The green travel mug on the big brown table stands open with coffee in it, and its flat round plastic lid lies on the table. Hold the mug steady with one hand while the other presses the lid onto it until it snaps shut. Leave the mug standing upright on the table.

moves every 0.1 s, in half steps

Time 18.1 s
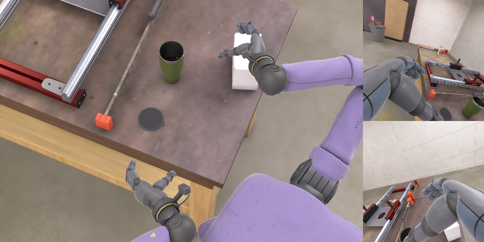C564 R529838472427553544553503585083t517489604i526592607m507592607e621833443 L477856387512554583599503483083t517511604i526408607m507408607e437852305

R502496496 L500498496
Lt500502499i500498499m500498499
R500498496 Lt500508497i500492496m500492496
R500498496 Lt499513492i500485491m500485491
Lt499516489i500484488m500484489
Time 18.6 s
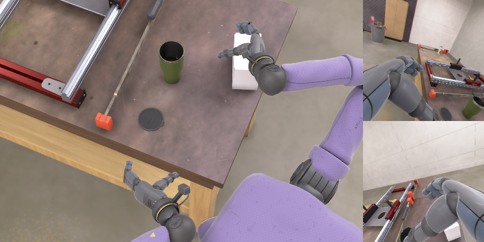C564 R529838472427553543553504585083t517489604i526592607m507592607e620833443 L477856387512554583599503483083t516521599i526397601m507397601e437852305

Lt499513489i500487489m500490492
Lm500492493
hold
Lt501501498
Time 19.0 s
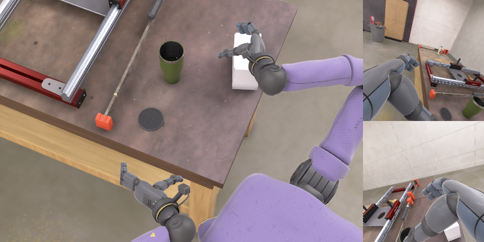C564 R529838472427553543553503585083t517489604i526592607m507592607e620833443 L477856387512554583599503483083t516530590i526387592m507387592e437852305

hold
Rt500498499i500502499m500502499
Rt500492497i500508496m500508496
Rt499486492i500515491m500514492
Rt500484488i500517488m500516489
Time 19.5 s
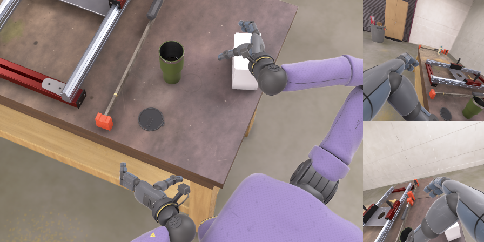C564 R529838472427553543553504585083t516479599i526602601m507602601e620833443 L477856387512554583599503483083t517531590i526387592m507387592e437852305

Rt499487489i500514489m500512490
Ri500508493m500508493
Rt501497497
hold
hold
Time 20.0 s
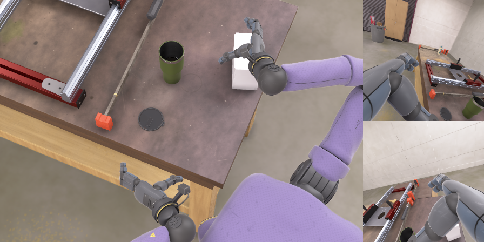C564 R529838472427553543553504585083t517469591i526613592m507613592e620833443 L477856387512554583599503483083t517531590i526387592m507387592e437852305

hold
R500500496498500502500
R498506498492500508500
R494514498484500512500e502502500
R492520498478500516500e504502498
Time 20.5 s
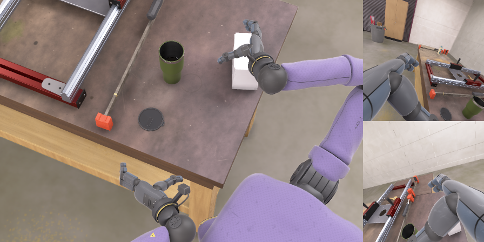C564 R529840472424552540553512584083t517469591i526613592m507613592e621834443 L477856387512554583599503483083t517531590i526387592m507387592e437852305

R490524496474500522500e506508500
R488530496468502526500e506512502
R486534494460504530500e506514504
R484536492454506536500e506518504
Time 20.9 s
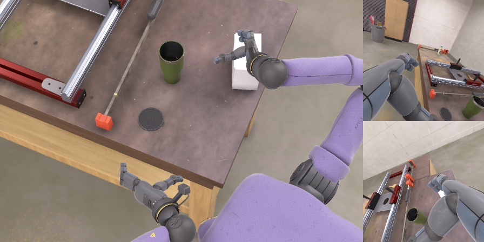C564 R526846472417546531550536579083t517469591i526613592m507613592e622837443 L477856387512554583599503483083t517531590i526387592m507387592e437852305

R482538490446510540500e508518504
R480538488440512542500e506520504
R476536486432516546500e506520504
R474536484426520548500e506526506
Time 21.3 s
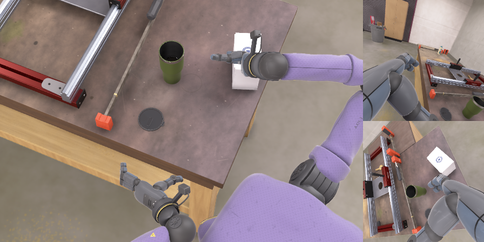C564 R520856470406527521534584543083t517469591i526613592m507613592e624842444 L477856387512554583599503483083t517531590i526387592m507387592e437852305

R474532482420524548500e502528508
R474526482412528548500e504530508
R472520484406532548500e502530508
R472516488398534548500e500530508
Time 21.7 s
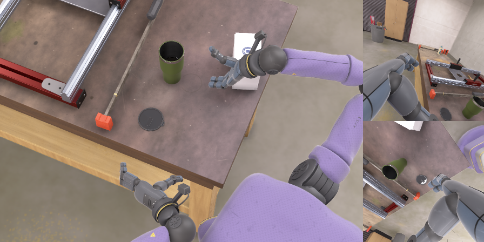C564 R514861467405509531501597476083t517469591i526613592m507613592e625848446 L477856387512554583599503483083t517531590i526387592m507387592e437852305

R472512494394536546500e498534510
R472508500390540544500e494538512
R472508506384540540500e492534512
R474506514382540538500e490534512
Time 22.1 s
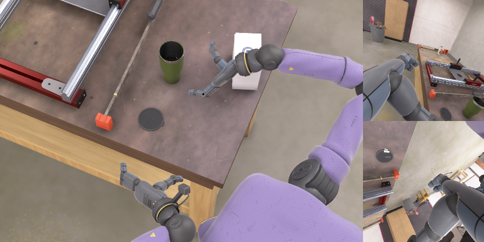C564 R508864468415514550459542419083t517469591i526613592m507613592e624855448 L477856387512554583599503483083t517531590i526387592m507387592e437852305

R474506524382540536500e488538514
R476508530382540536500e486534514
R480514538380540534500e484528512
R482522544384540532500
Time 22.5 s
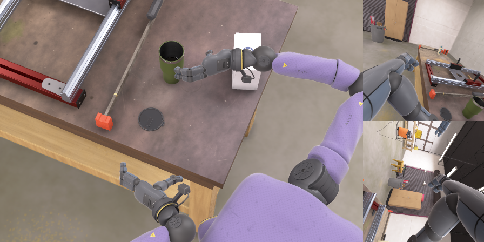C564 R503868475424541551435456438083t517469591i526613592m507613592e622861450 L477856387512554583599503483083t517531590i526387592m507387592e437852305

R486530550386540530500
R490536552390540530500
R494544554396540528500
R498552554404542526500e480524512
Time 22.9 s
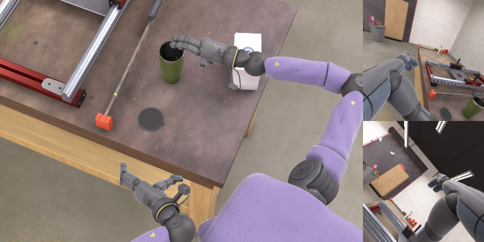C564 R500875485426559533439421505083t517469591i526613592m507613592e618867452 L477856387512554583599503483083t517531590i526387592m507387592e437852305

R502556550410542524500e480518512
R504558546418542524500e480512512
R508562540426542520500e478508512
R512562536432542518500e482508508
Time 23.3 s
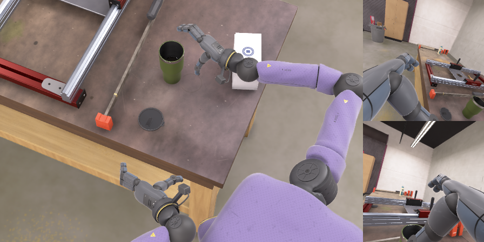C564 R500890497422561515469442576083t517469591i526613592m507613592e614869454 L477856387512554583599503483083t517531590i526387592m507387592e437852305

R518564530440540514500e482508508
R520562524448538512500e480508508
R518552520456536510500e484508506
R518548514462532508500e484506506
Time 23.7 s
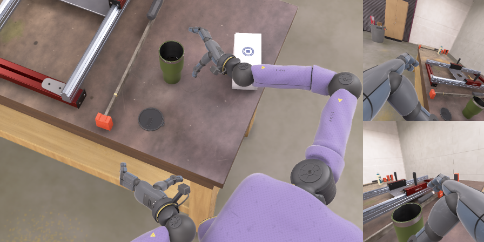C564 R503902503420559513496474596083t517469591i526613592m507613592e610871456 L477856387512554583599503483083t517531590i526387592m507387592e437852305

R518542510470528506500e484504506
R516532508476524504500e490502504
R514522504482518502500
R510514500488512502500
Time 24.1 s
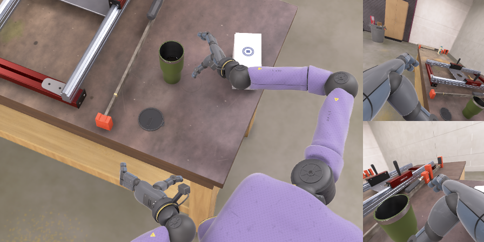C564 R507912506421559516518497598083t517469591i526613592m507613592e608871456 L477856387512554583599503483083t517531590i526387592m507387592e437852305

R504508498494506502500
R502500498
hold
hold
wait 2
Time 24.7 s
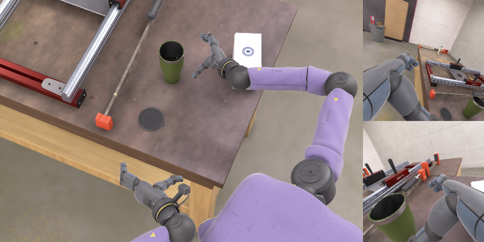C564 R508913507421559516521500598083t517469591i526613592m507613592e608872456 L477856387512554583599503483083t517531590i526387592m507387592e437852305

hold
R500494494
hold
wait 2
R496500498500502500500t499504503i500495504m500495504
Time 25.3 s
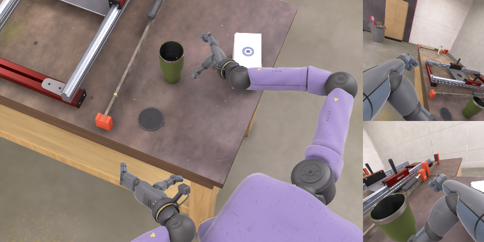C564 R508913506421559516520500598083t517469591i526613592m507613592e608872456 L477856387512554583599503483083t517531590i526387592m507387592e437852305

R488504498
R476512500t500503503i500495504m500495504
R468518502t500502502i500495504m500495504
R462524504502500498500i500496503m500496503
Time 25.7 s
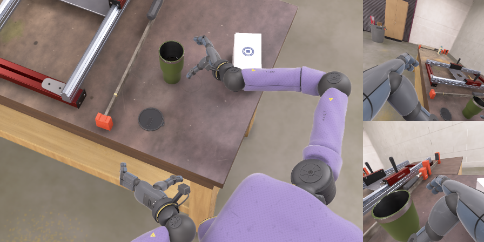C564 R504915507421559517521500598083t517473594i526608596m507608596e603874458 L477856387512554583599503483083t517531590i526387592m507387592e437852305

R458526506t500502501
R458528506t500502502
R460526504e452518506
R464522504t500502501i500496502m500498501e456514504
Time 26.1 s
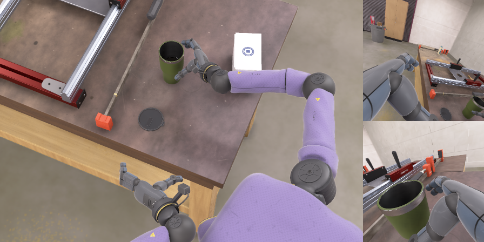C564 R494923509421559517521500598083t517476596i526605599m507605599e593878459 L477856387512554583599503483083t517531590i526387592m507387592e437852305

R470518504t500499500i500499501m500499501e462514502
R480512502t500502501i500497501e470508502
R488506498t500508504i500494502m500497501e482508500
R494500498t500501500i500499500m500501500e488504500
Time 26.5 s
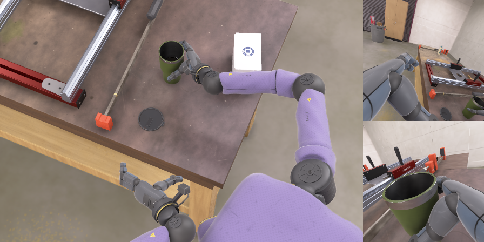C564 R489926510421559517521500598083t517477597i526603600m507603600e588880460 L477856387512554583599503483083t517531590i526387592m507387592e437852305

Ri500502499m500502499
hold
hold
Rt500504503i500496503m500496503
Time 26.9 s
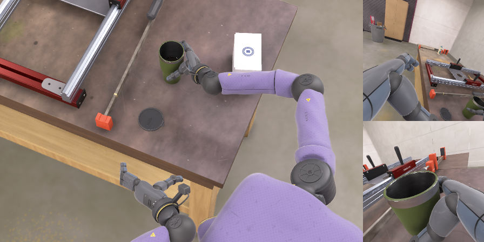C564 R488927510421559517521500598083t517478597i526604599m507604599e587880460 L477856387512554583599503483083t517531590i526387592m507387592e437852305

hold
Ri500496503m500496503
Rt500502502i500495503m500495503
Rt500502501i500495503m500495503
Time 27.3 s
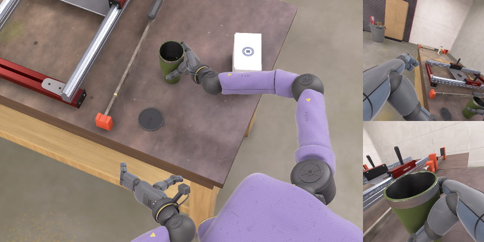C564 R488927510421559517521500598083t517482601i526597603m507597603e587880460 L477856387512554583599503483083t517531590i526387592m507387592e437852305

Ri500495503m500495503
Rt500496498i500495503m500495503
Ri500495502m500495502
Ri500495501m500495501
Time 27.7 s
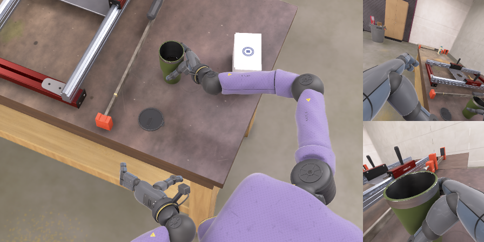C564 R488927510421559517521500598083t517479599i526591607m507591607e587880460 L477856387512554583599503483083t517531590i526387592m507387592e437852305

Ri500495500m500495500
Ri500496500m500496500
Ri500496500m500496500
Ri500495500m500495500
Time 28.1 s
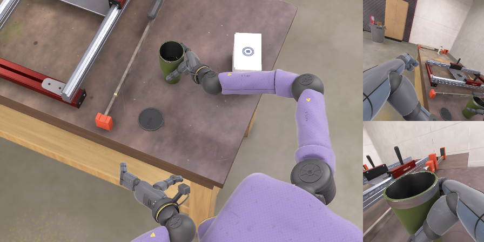C564 R488927510421559517521500598083t517478599i526586607m507586607e587880460 L477856387512554583599503483083t517531590i526387592m507387592e437852305

hold
Ri500501500m500495500
Rt500516507i500497500m500499500
Rt500523508i500492500m500496500
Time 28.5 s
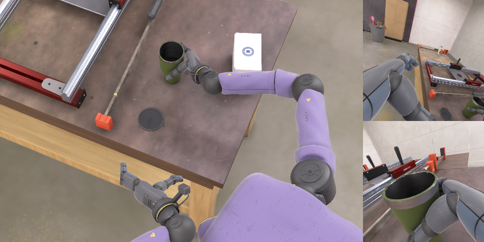C564 R489927510421559517521500598083t516484602i526584607m507584607e587880460 L477856387512554583599503483083t517531590i526387592m507387592e437852305

Rt501527508i500485500m500492501
Rt501519504i500483500m500490501
Rt501518503i500480499m500487500
hold
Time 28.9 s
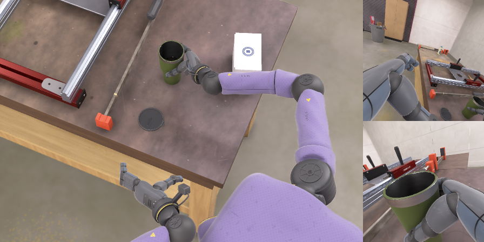C564 R489927510421559517521500598074t517493605i526582607m507582607e587880460 L477856387512554583599503483083t517531590i526387592m507387592e437852305

Rt500517503
hold
R500494498
R502490498
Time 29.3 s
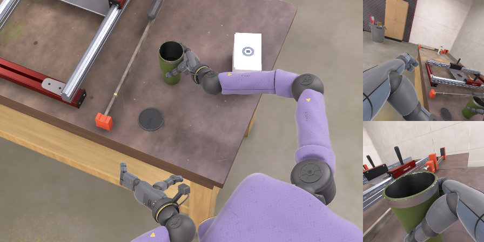C564 R488927510421559517521500598074t516492605i526582607m507582607e587880460 L477856387512554583599503483083t517531590i526387592m507387592e437852305

R502482494
R502474490t501516503
R504472478500496502500
R510472462500490502500
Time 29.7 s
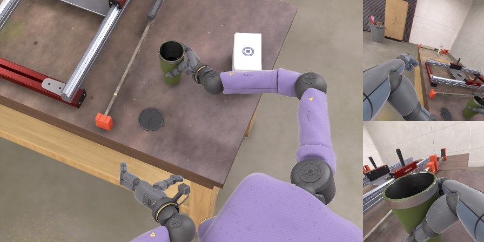C564 R489923508421559517520500598074t515492605i526582607m507582607e589879460 L477856388512554583599503483083t517531590i526387592m507387592e437852305

R516476446500486500500
R518484430500482500500
R520494416502480502500
R522496408502478502500
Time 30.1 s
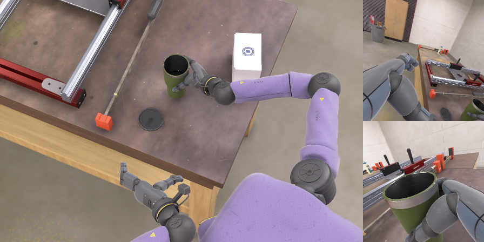C564 R493921491419558505506499600074t515492605i526582607m507582607e598877459 L477856387512554583599503483083t517531590i526387592m507387592e437852305

R524498404500476502500
R522498404500476502500
R522500404502476502500
R522500404502476502500
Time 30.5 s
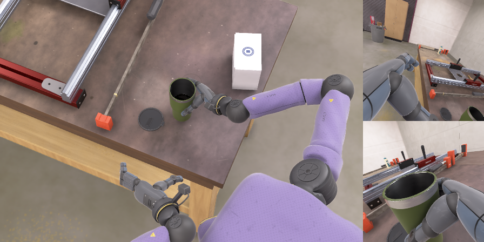C564 R498921470418557491488498599074t515492605i526582607m507582607e607875456 L477856387512554583599503483083t517531590i526387592m507387592e437852305

R524500404500476500500t502516503i500480499m500487500
R524498404500476500500
R522500412502478502500
R518504424500482502500
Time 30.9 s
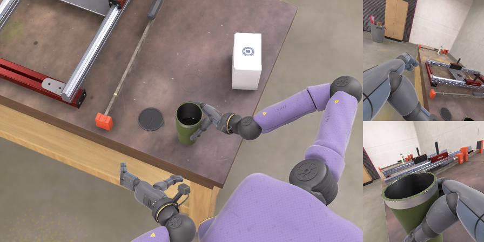C564 R502922453420557479473498596074t516491605i526581607m507581607e612874454 L477856387512554583599503483083t517531590i526387592m507387592e437852305

R514508438500486500500
R510512454500488500500
R508514472
R504512486500496500500
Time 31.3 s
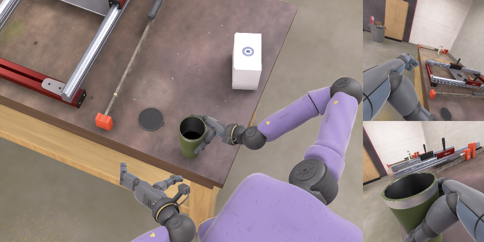C564 R505925442422556473465498594074t516491605i526581607m507581607e613875454 L477856387512554583599503483083t517531590i526387592m507387592e437852305

R502508494
R502504496
R502504498i500482499m499490500
R502504498
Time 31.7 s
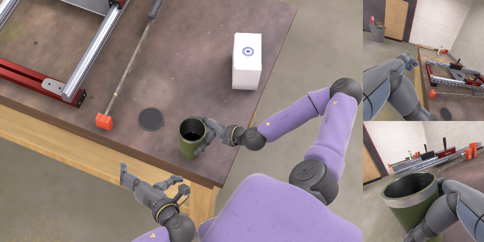C564 R505926442422556472465497593074t518491605i526581607m507581607e613876454 L477856387512554583599503483083t517531590i526387592m507387592e437852305

hold
hold
R502496498500500500500
hold
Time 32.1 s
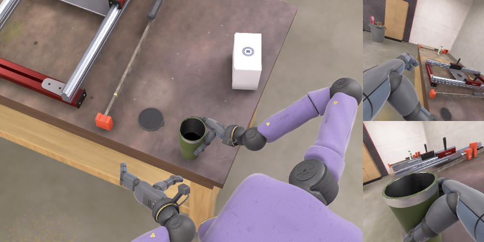C564 R505926442422556472464497593074t518491605i526581607m507581607e613876454 L477856387512554583599503483083t517531590i526387592m507387592e437852305

hold
hold
hold
R502496498
